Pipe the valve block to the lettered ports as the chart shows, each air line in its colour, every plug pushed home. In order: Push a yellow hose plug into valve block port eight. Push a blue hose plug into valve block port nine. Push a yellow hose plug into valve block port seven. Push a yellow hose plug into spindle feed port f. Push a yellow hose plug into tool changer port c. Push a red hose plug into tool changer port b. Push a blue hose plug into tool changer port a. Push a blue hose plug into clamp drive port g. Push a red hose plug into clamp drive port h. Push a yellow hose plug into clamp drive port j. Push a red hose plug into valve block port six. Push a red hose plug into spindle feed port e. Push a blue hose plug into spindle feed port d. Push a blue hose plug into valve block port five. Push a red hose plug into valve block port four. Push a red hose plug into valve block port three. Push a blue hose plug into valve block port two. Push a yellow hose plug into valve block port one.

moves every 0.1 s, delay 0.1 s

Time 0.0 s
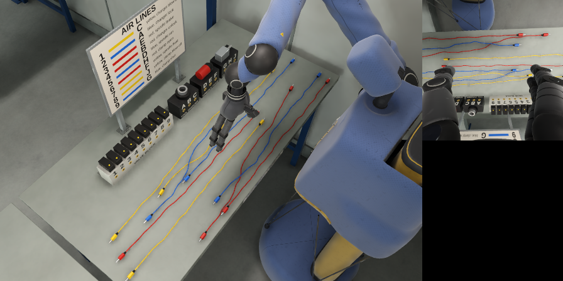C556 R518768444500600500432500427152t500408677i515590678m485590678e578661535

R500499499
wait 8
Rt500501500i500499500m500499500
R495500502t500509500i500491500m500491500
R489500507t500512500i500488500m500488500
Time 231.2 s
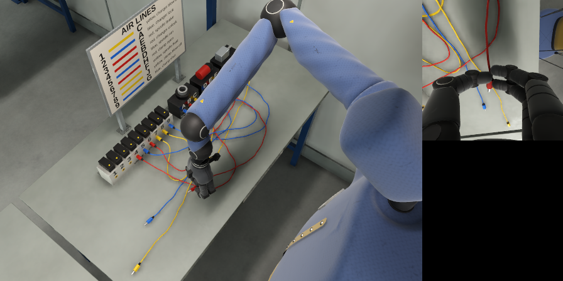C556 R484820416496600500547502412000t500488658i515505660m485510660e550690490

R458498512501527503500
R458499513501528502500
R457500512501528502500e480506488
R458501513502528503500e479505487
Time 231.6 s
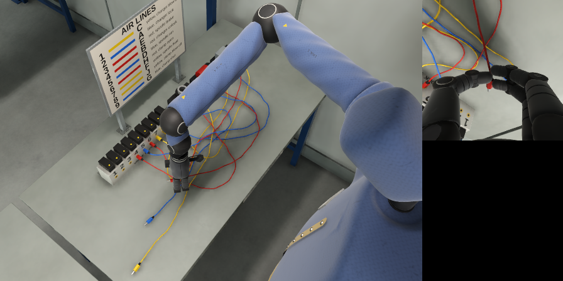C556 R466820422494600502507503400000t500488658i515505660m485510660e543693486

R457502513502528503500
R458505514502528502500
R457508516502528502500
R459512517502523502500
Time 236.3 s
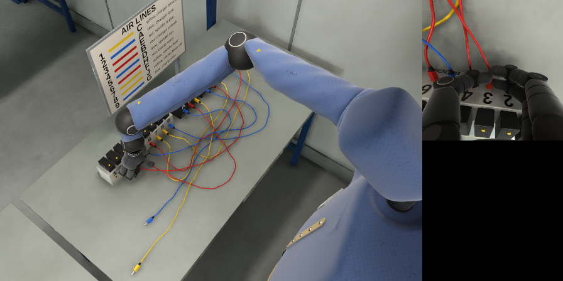C556 R425835443487598515445506416000t500488658i515505659m485510660e525705471

R501498498t500488502i500517501m500512500
R501498498t500489501i500514501
Rt500495500i500507501
hold
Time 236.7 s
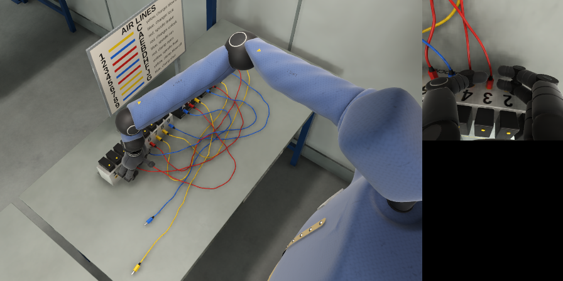C556 R425834442487598515445506416022t500477659i515521660m485521660e525705471

hold
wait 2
R502496497
R505492495
R510486492500498500500
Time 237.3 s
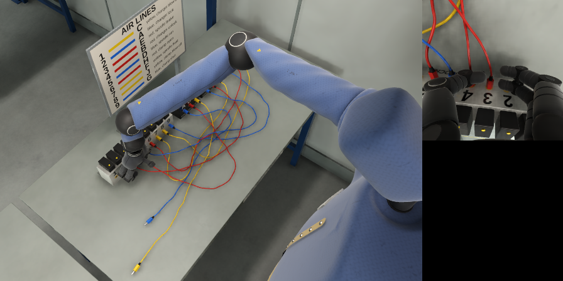C556 R426834442487598515445506416024t500476658i515522660m485522660e526704472

R515480488500496500500
R517478484500492499500
R516479482499485498500
R515482479498479497500
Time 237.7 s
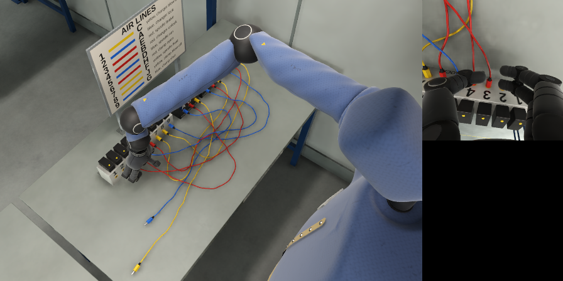C556 R431827438486598514451506413024t500476658i515522660m485522660e529701475

R515486476498476496500e504486505
R514488473498474496500e500486502
R512490472498473496500e498488500
R511493471499473496500
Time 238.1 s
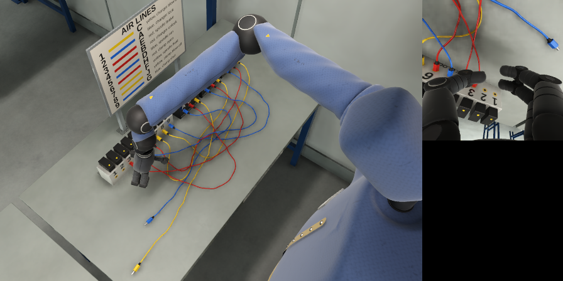C556 R438821426487599506489504401024t500476658i515522660m485522660e531693477

R510495470499473495500
R510498468499473495500
R509499468500474496500
R508500469500474496500
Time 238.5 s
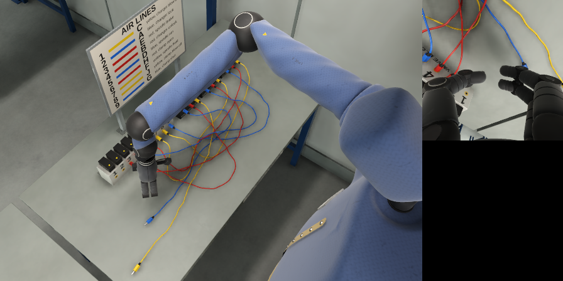C556 R443819413492600500530503405024t500476658i515522660m485522660e526690474

R508502468501473496500e478493482
R508505470501475496500
R507508472501479496500
R506511477501484497500
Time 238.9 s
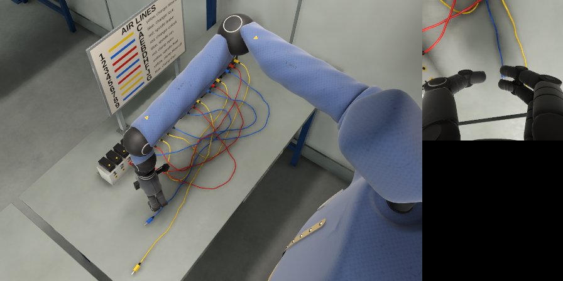C556 R446821401498600499564501423024t500476658i515522660m485522660e517688466

R505516484501491499500
R503516491500496500500
R501511496
R500505499
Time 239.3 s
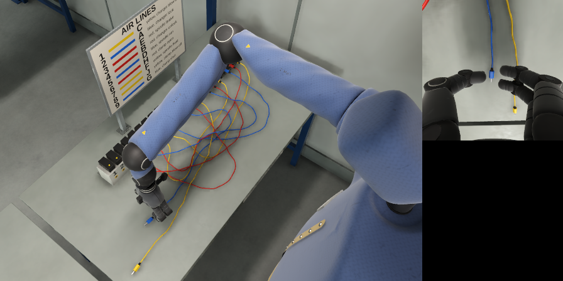C556 R448828395500600500573500432024t500476658i515522660m485522660e514692463

hold
hold
hold
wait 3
R499507497
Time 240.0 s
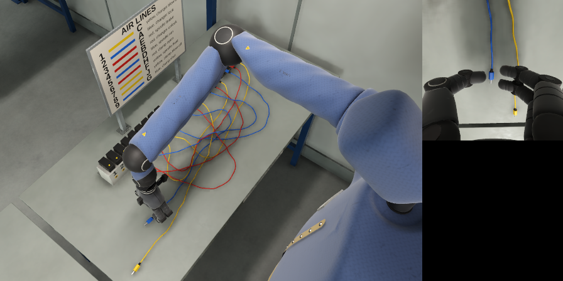C556 R447829395500600500573500432024t500476658i515522660m485522660e514692463

R497515495
R496521494501499499500
R496523495
R497520497e496512493
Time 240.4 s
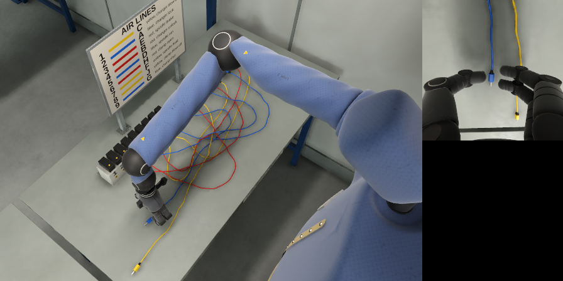C556 R446836394501600500574500432024t500476658i515522660m485522660e511698459

R499515498
R500509498
R501505498
R500502499
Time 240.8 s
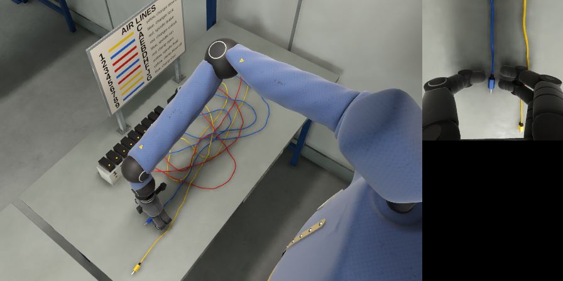C556 R446843393501600500573500432024t500476658i515522660m485522660e511701458

hold
hold
hold
Rt500506500i500495500m500495500
hold
